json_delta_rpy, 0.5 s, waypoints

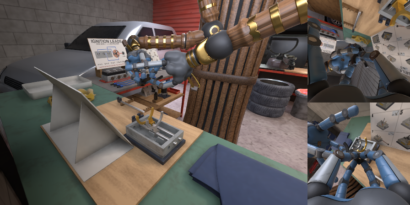R 383 -264 223, 58 63 -51, -22 -48 -85, 21, tips 0 -19 178, 19 0 178, 0 22 178, -18 0 179. L 381 -207 237, -2 -86 -51, 49 44 -76, 0, tips 0 10 178, 133 0 167, 0 -10 179, -134 0 167. Base. Camera 876 114 395, -77 -48 -42, -54 84 3

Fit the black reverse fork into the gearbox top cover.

{"right": {"position": {"x": 0.1, "y": 0.0, "z": 0.1}, "rotation": {"roll": -0.2, "pitch": 0.0, "yaw": 0.2}, "grip": 0.15, "thumb": {"thumb_x": 0.0, "thumb_y": -3.4, "thumb_z": -0.5}, "index": {"index_x": 4.1, "index_y": 0.1, "index_z": -0.3}, "middle": {"middle_x": -0.2, "middle_y": 4.2, "middle_z": -0.3}, "ring": {"ring_x": -4.4, "ring_y": 0.0, "ring_z": -0.2}}, "left": {"position": {"x": -0.3, "y": 0.5, "z": 0.4}, "thumb": {"thumb_x": 0.0, "thumb_y": -25.4, "thumb_z": -18.2}, "index": {"index_x": -16.2, "index_y": 0.0, "index_z": 8.4}, "middle": {"middle_x": 0.0, "middle_y": 35.5, "middle_z": -28.5}, "ring": {"ring_x": 11.6, "ring_y": 0.0, "ring_z": 7.4}}, "base": {"forward": 0.1, "left": 0.4, "turn_left": 0.0}}
